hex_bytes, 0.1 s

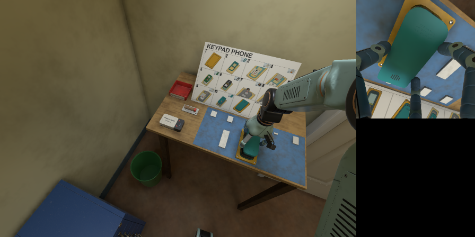R 310 636 341, 0 100 1, -92 0 39, 77, tips 0 -49 147, 39 23 147, -39 22 147. Base. Camera 693, 0 82 58, 100 0 0

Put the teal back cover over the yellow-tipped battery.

80580D84C800800800910800800800800800800800800800800800800
